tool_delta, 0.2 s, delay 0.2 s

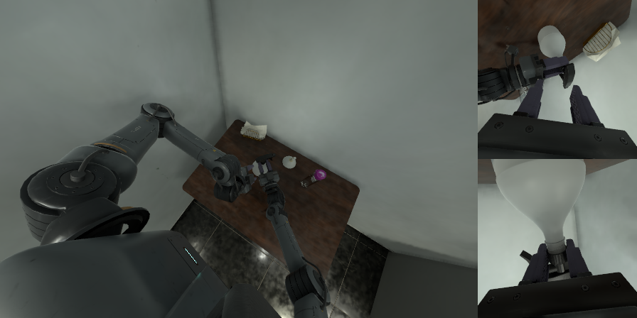R 128 798 296, -25 5 97, -97 1 -25, 32. L 56 681 198, 46 74 50, -21 -45 87, 47. Base. Camera 1732, 0 93 36, 100 0 0

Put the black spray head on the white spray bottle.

R507501499500495500495 L500500500 B500500500
